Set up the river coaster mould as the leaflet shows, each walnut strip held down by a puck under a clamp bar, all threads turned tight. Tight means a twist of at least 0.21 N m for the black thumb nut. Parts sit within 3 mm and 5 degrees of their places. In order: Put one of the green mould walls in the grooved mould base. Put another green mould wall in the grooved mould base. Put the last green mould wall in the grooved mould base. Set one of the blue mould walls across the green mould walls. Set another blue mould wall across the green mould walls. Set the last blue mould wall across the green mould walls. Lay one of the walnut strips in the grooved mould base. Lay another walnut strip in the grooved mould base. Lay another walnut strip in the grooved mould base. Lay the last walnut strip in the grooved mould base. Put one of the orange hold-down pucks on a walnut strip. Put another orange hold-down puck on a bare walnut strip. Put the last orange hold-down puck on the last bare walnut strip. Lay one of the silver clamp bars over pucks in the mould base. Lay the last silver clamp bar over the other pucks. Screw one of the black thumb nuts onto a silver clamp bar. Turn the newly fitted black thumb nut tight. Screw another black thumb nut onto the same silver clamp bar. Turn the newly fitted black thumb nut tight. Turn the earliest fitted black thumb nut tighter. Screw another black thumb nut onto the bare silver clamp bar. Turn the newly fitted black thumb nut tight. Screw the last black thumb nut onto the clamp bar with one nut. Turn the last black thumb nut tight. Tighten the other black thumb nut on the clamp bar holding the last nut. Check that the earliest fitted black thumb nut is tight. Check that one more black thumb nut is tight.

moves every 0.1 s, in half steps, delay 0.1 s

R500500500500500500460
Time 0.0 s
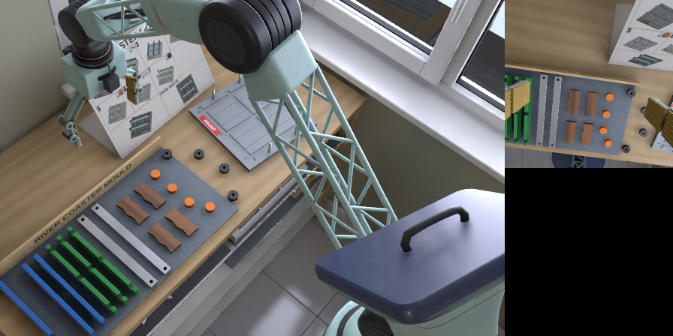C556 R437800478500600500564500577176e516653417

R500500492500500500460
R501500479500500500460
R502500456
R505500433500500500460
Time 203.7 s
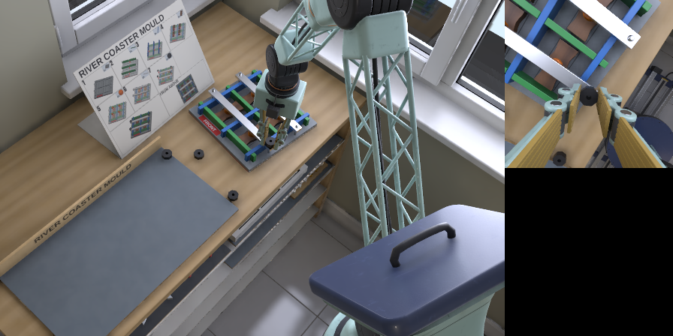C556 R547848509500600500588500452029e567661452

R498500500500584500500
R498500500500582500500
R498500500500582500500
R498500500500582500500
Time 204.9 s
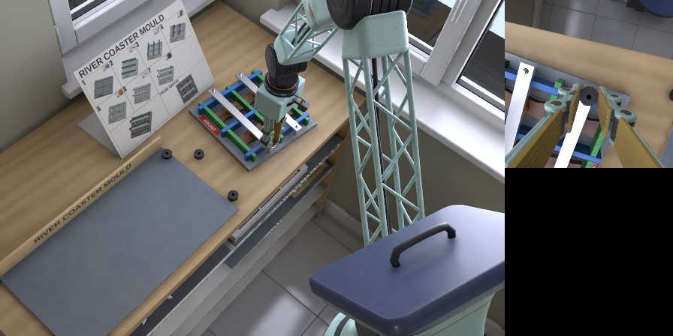C556 R547848509500600500436500423029e567662452

R498500500500548500500
R498500500500518500500
hold
hold
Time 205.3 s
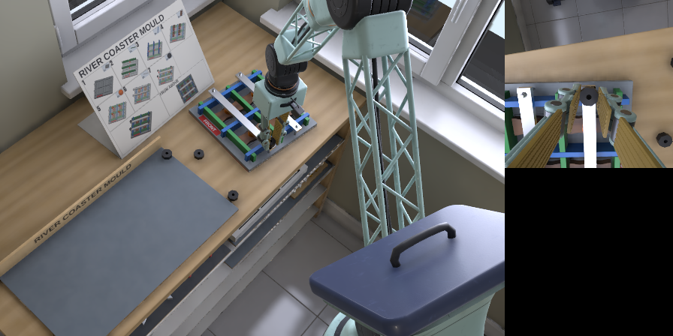C556 R547848509500600500416500446029e567662452

R498500500500498500510
R498500500500498500509
hold
hold
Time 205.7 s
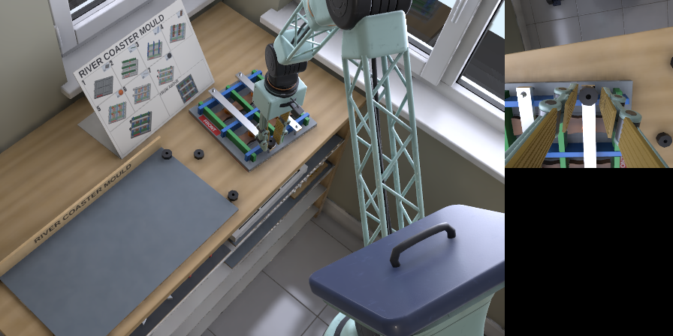C556 R547848509500600500416500445038e566662452

R500500500500494500500
R500500500500466500500
R500500500500434500500
R500500500500420500500
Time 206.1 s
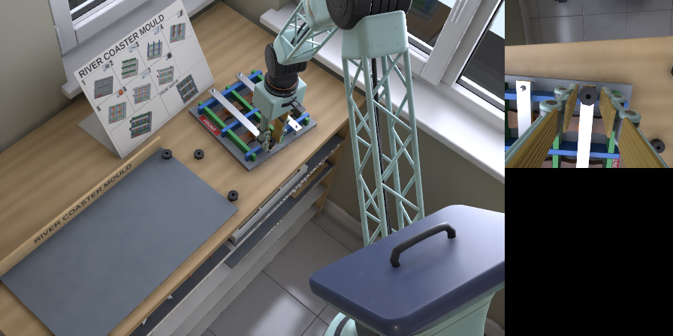C556 R547848509501600500432500427038e566662452

R500500500500416500500
R500500500500416500500
R500500500500418500500
R502500500500418500500
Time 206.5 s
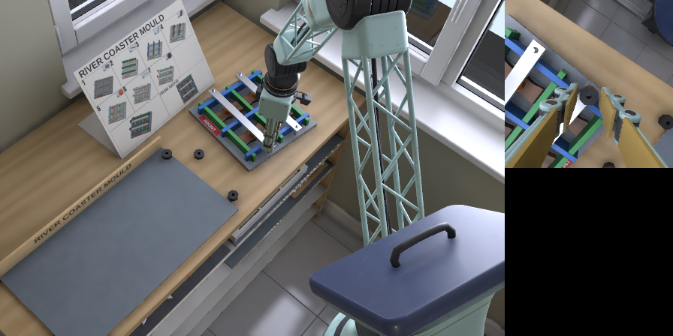C556 R547848509501600500487500401038e566662452

R502500500500418500500
R500500500500418500500
R500500500500416500500
R500500498500416500500
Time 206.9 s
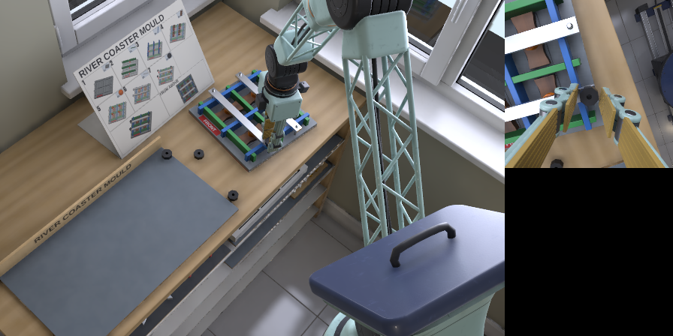C556 R547848509500600501547500412038e567662452

R500500500500418500500
R500500500500418500500
R500500500498418500500
R500500500500418500500
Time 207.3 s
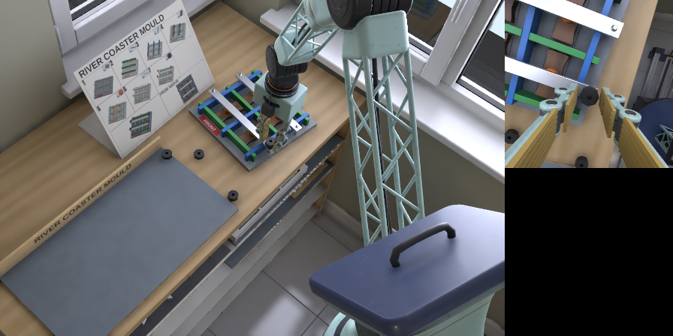C556 R547848509500600501586500448038e567661452

R500500500500418500500
R502500498500416500500
R500500500500418500500
R500500500500418500500
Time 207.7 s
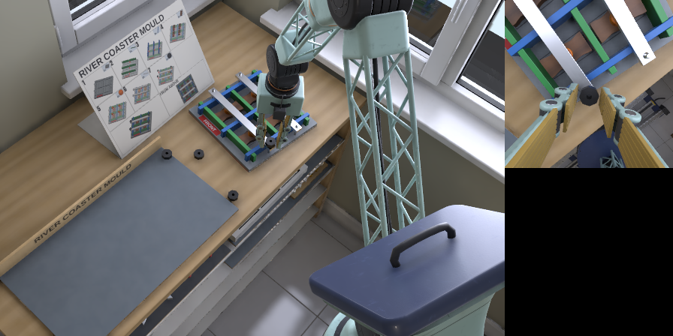C556 R547848509500600500599500515038e567661452

R500500500500418500500
R500500500500418500500
R500500502500418500500
R500500502500416500500
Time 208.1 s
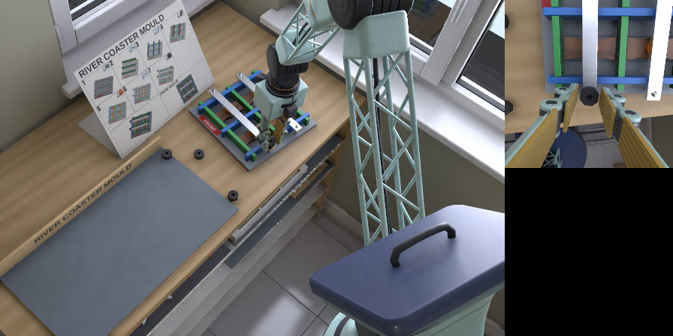C556 R547848509499600500573500569038e567662452

R502500500500416500500
R500500500500418500500
R500500500500418500500
R500500500500418500500
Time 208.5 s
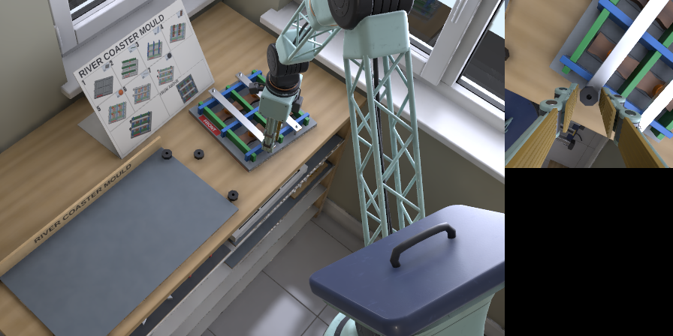C556 R547848509500600500519501598038e567662453

R500500500500418500500
R500500502500418500500
R500500502500418500500
R500500500502416500500
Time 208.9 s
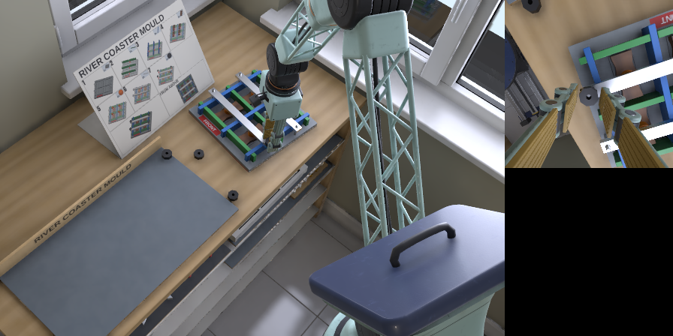C556 R547848509500600499459501591038e567662453

R498500500502416500500
R498500500500418500500
R500500500500418500500
R500500500500418500500
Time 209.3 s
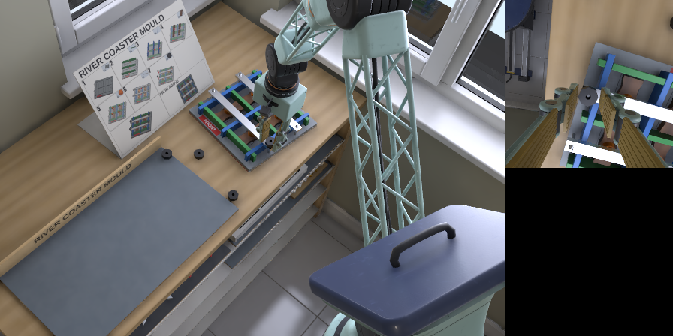C556 R547848509500600500414500550038e567662452

R500500500500430500500
R500500500500462500500
hold
R500500500500500500500
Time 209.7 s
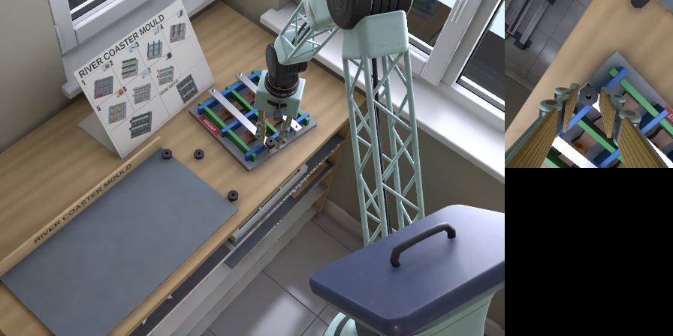C556 R547848509500600500402500520038e567662452

R500500500
hold
R500500500500500500485
R500500500
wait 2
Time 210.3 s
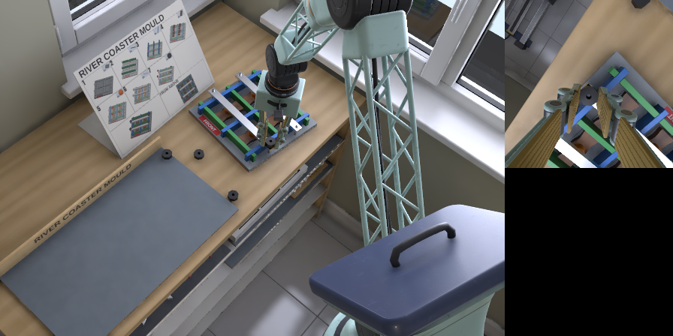C556 R547848509500600500402500520029e567662452

hold
R500500500500502500492
R500500500500514500500
R500500500500544500500
R500500500500570500500
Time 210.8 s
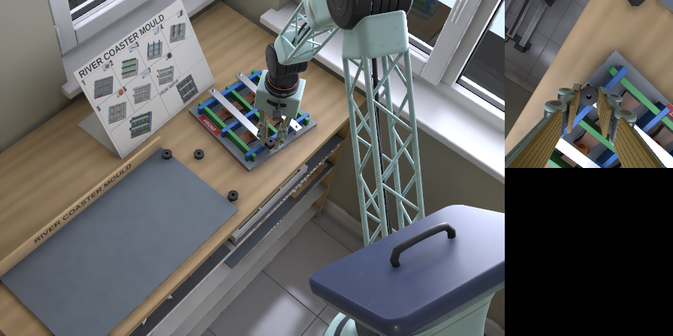C556 R547848509500600500406500534029e567662452

R500500500500582500500
R500500500500584500500
R500500500500584500500
R500500500500582500500
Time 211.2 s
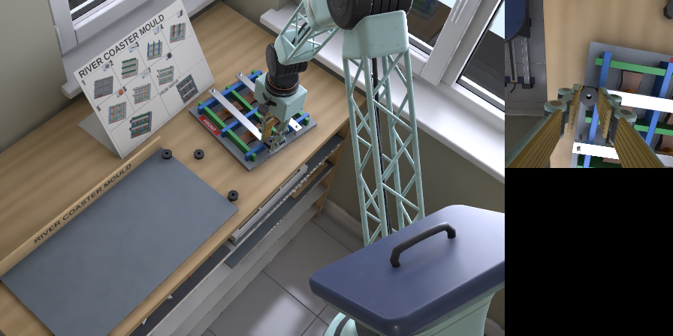C556 R547848509500600500443500582029e567662453

R500500500500582500500
R500500500500582500500
R500500500500582500500
R500500500500582500500
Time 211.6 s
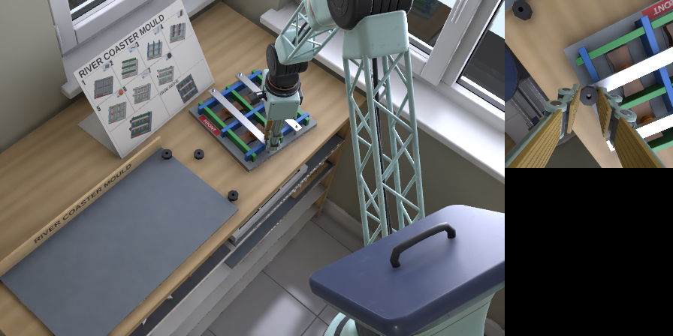C556 R547848509500600500500500600029e567662453

R498500500500584500500
R498500500500584500500
R498500500500582500500
R500500500500582500500
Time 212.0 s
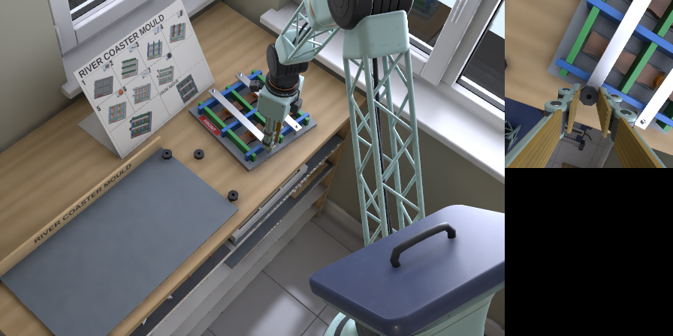C556 R547848509500600500558500581029e567662453

R498500500500582500500
R498500500500582500500
R498500500500582500500
R498500500500584500500
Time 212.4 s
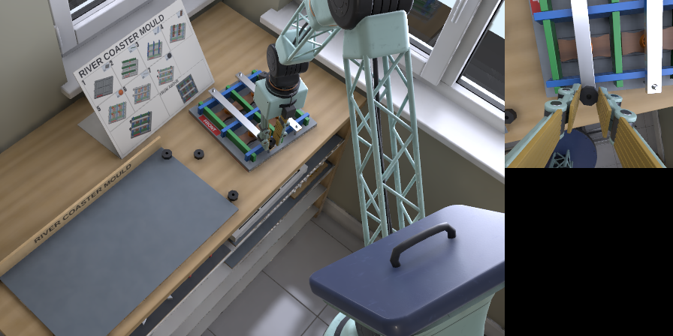C556 R547848509500600500594500533029e567662452

R498500500500584500500
R498500500500582500500
R498500500500582500500
R498500500500582500500
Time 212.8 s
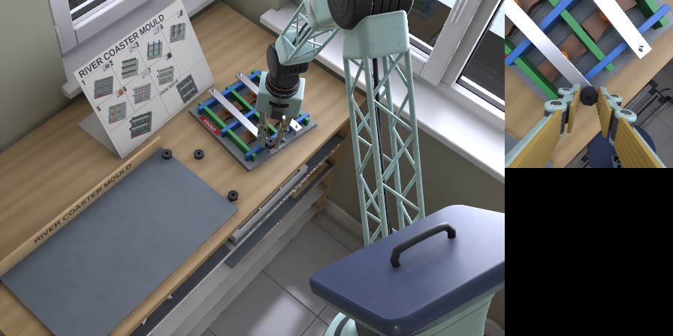C556 R547848509500600500596500472029e567662452

R498500500500582500500
R500500500500582500500
R500500500500584500500
R500500500500584500500
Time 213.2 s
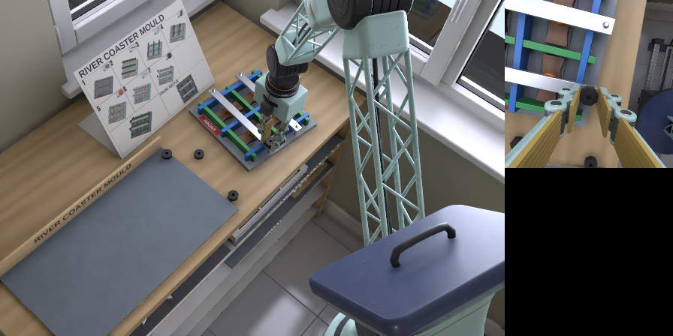C556 R547848509500600500562500422029e567662452

R498500500500582500500
R498500500500582500500
R500500500500582500500
R500500500500582500500
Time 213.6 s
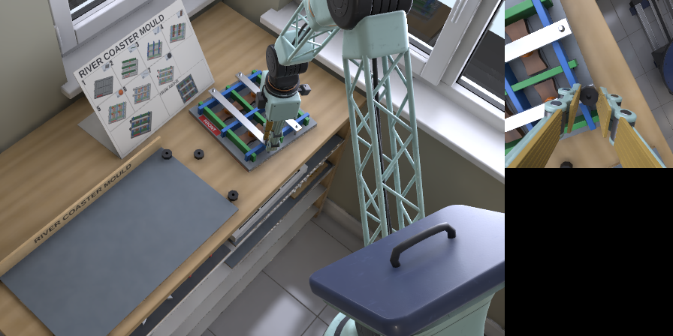C556 R547848509500600500506500400029e567662452

R500500500500582500500
R500500500500584500500
R500500500500584500500
R500500500500582500500
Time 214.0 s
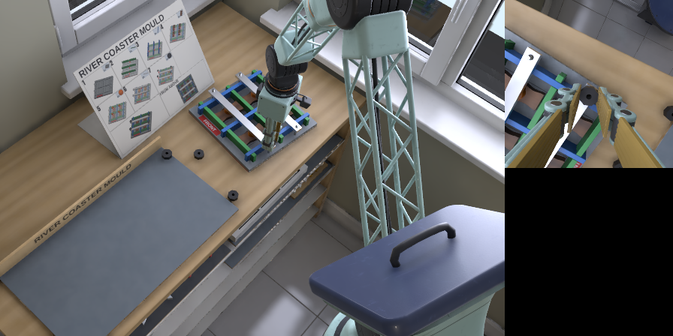C556 R547848509500600500454500411029e567662452

R500500500500582500500
R500500500500562500500
R500500500500528500500
hold
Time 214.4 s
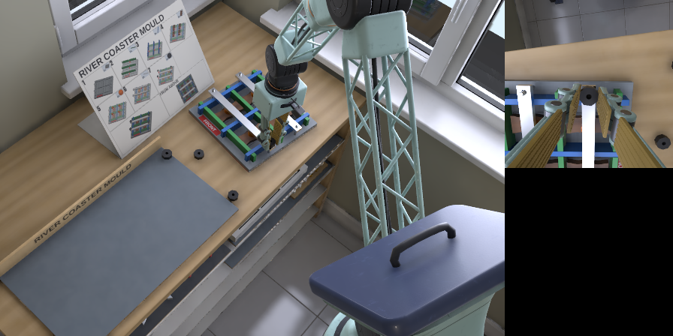C556 R547848509500600500417500445029e567662452

hold
R500500500500500500510
R500500500500500500509
hold
hold
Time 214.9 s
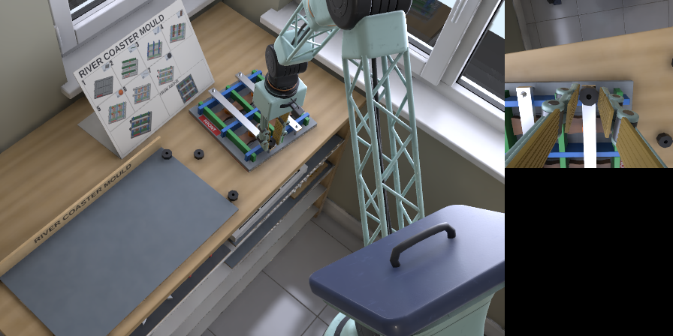C556 R547848509500600500416500445039e567662452

R500500500500492500500
R500500500500462500500
R500500500500432500500
R500500500500418500500
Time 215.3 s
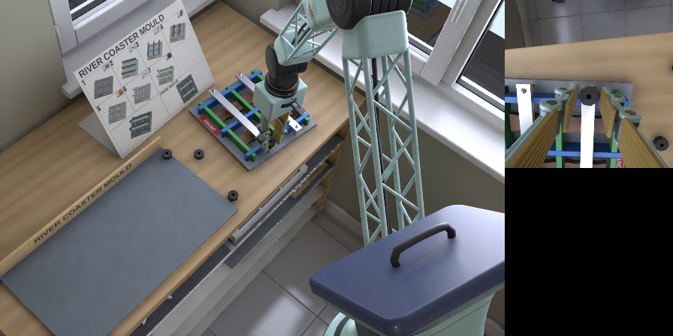C556 R547848509500600500428500431038e567662452

R500500498500418500500
R500500498500418500500
R500500500500418500500
R500500500500418500500
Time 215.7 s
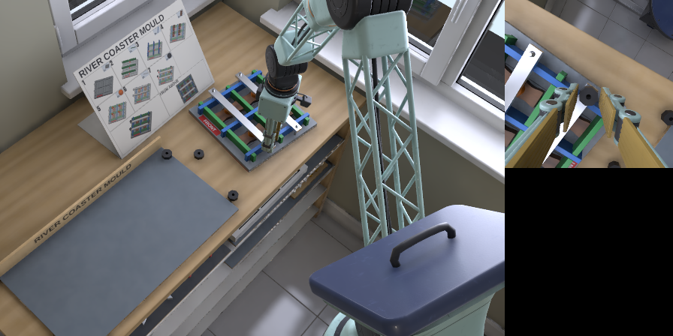C556 R547848509500600500481500402038e567662452

R500500500500418500500
R500500500500416500500
R500500500500416500500
R500500500500418500500
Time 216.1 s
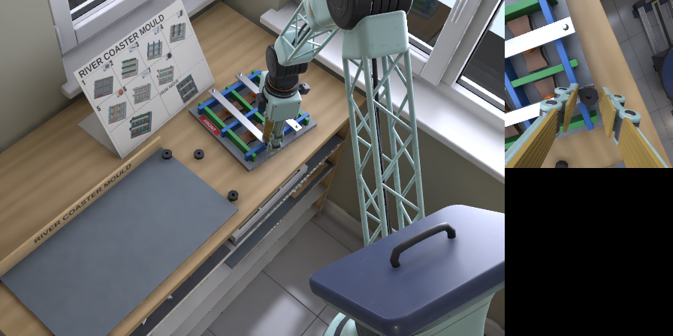C556 R547848509500600500534500406038e567662452

R500500500500418500500
R500500500500418500500
R500500500500418500500
R500500500500418500500
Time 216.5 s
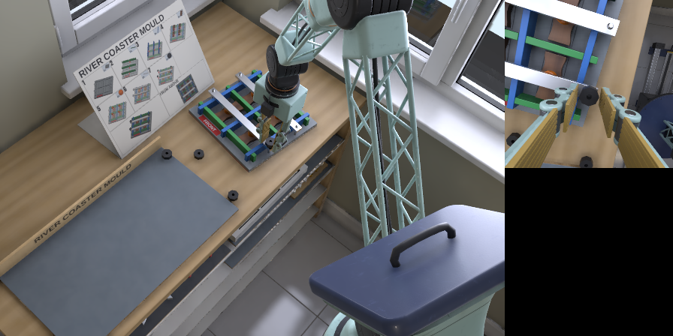C556 R547848509500600500582501443038e567662452

R500500500500416500500
R502500500500416500500
R502500500500418500500
R500500500500418500500
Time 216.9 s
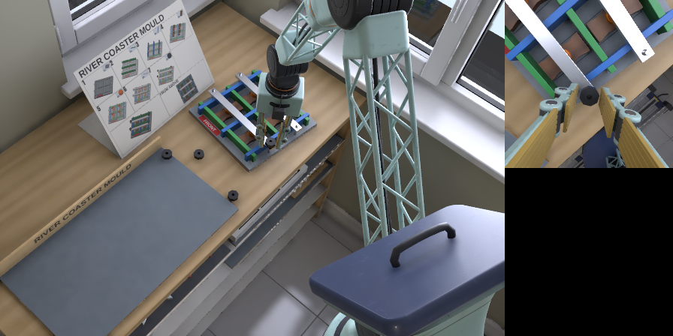C556 R547848509499600500600501509038e567662452

R500500500500418500500
R500500500500418500500
R500500500502418500500
R500500500502418500500
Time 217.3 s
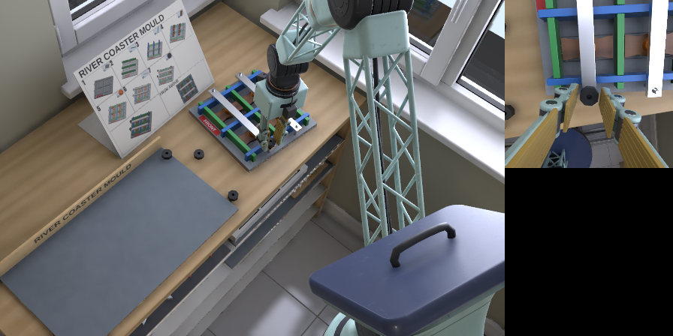C556 R547848509499600500576501565038e567662453

R500500500500416500500
R500500502500416500500
R500500502500418500500
R500500500500418500500
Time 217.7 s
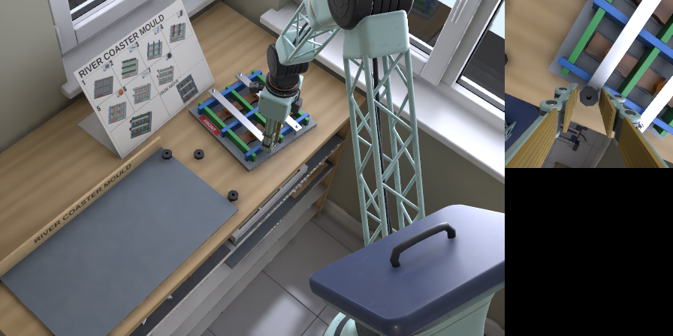C556 R547848509499600500524500597038e567662453

R500500500500418500500
R500500500500418500500
R500500500500418500500
R500500500500418500500
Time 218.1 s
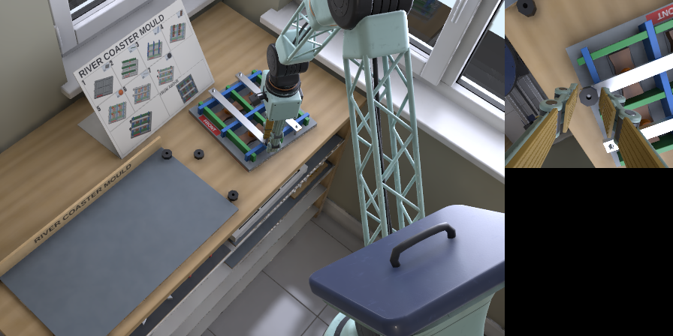C556 R547848509500600500472500596038e567662453

R500500500502418500500
R500500500502416500500
R500500500500416500500
R500500500500418500500
